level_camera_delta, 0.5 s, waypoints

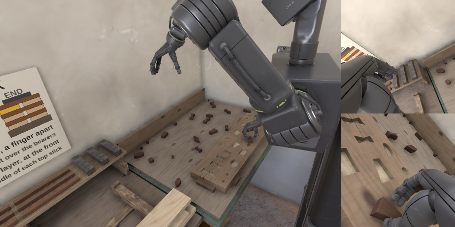R 386 750 996, -1 100 0, -93 0 36, 27, tips 12 18 105, 19 58 106, 5 58 106, -9 35 48, -19 35 43. L -39 229 766, 0 100 0, 91 0 -42, 81, tips 13 10 103, 18 -89 104, 3 -90 105, -11 -90 102, -24 -88 86. Base. Camera 837, -5 47 88, 99 11 0

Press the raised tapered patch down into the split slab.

R470490513503500507524t500489500i500513500m500513500r500499507l501498505 L500500500
